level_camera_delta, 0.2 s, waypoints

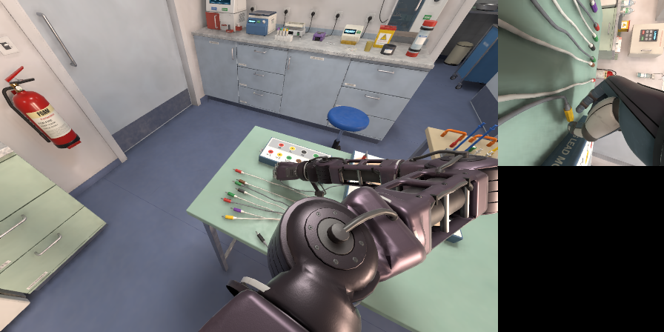R 118 540 453, -10 71 70, -99 -1 -13, 8, tips 13 25 104, 13 55 106, 6 36 62, -8 33 55, -18 33 50. Base. Head -56 48. Camera 1412, 0 74 67, 100 0 0

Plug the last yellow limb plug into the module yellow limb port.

R500512500500501499501t500499501i500501501m500500500r500500500l500500500 B500500500 E503500
